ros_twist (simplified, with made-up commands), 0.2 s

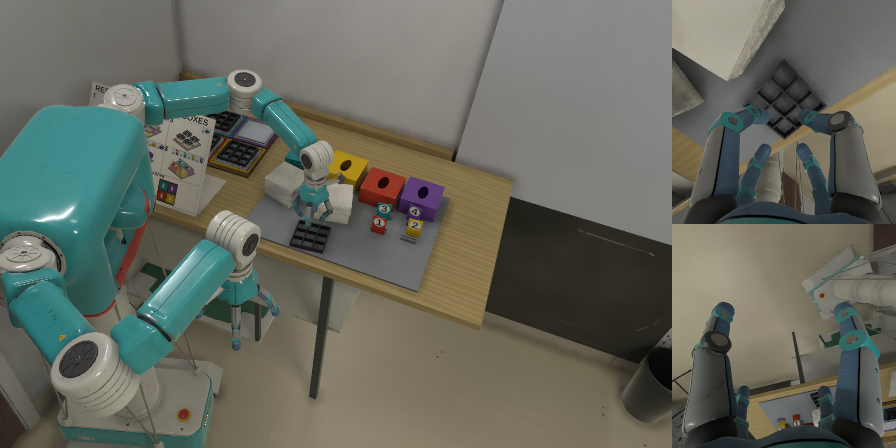R 417 -260 1136, 0 0 -100, -15 99 0, 126, tips 0 -73 124, 73 0 123, 0 73 123, -72 0 123. L 535 249 923, 0 0 -100, 98 -20 0, 47, tips 0 30 123, 30 0 123, 0 -30 123, -30 0 123. Base. Camera 554 -893 2023, 3 71 -70, 99 5 9

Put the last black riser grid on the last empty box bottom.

right_twist: {linear: {x: 0.000, y: 0.000, z: 0.000}, angular: {x: 0.00, y: 0.00, z: 0.00}}
right_gripper: {position: 0.126}
right_thumb: {thumb_x: 0.000, thumb_y: 0.000, thumb_z: 0.000}
right_index: {index_x: 0.000, index_y: 0.000, index_z: 0.000}
right_middle: {middle_x: 0.000, middle_y: 0.000, middle_z: 0.000}
right_ring: {ring_x: 0.000, ring_y: 0.000, ring_z: 0.000}
left_twist: {linear: {x: 0.007, y: 0.004, z: -0.094}, angular: {x: 0.00, y: 0.00, z: 0.00}}
left_gripper: {position: 0.047}
left_thumb: {thumb_x: 0.000, thumb_y: 0.000, thumb_z: 0.000}
left_index: {index_x: 0.000, index_y: 0.000, index_z: 0.000}
left_middle: {middle_x: 0.000, middle_y: 0.000, middle_z: 0.000}
left_ring: {ring_x: 0.000, ring_y: 0.000, ring_z: 0.000}
cmd_vel: {linear: {x: 0.000, y: 0.000}, angular: {z: 0.00}}
